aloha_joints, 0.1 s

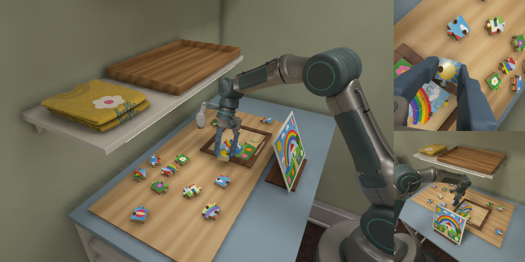R joints 7 33 88 23 69 30, 601 17 70, -10 38 -92, 75 64 18, 44. Torso joints 18. Base. Camera 75 653 694, 60 -59 -54, -71 -71 -1
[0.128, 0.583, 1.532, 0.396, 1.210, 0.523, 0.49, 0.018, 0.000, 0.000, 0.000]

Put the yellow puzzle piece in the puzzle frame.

[0.203, 0.747, 1.270, 0.441, 1.363, 0.816, 0.38, 0.018, 0.000, 0.000, 0.000]
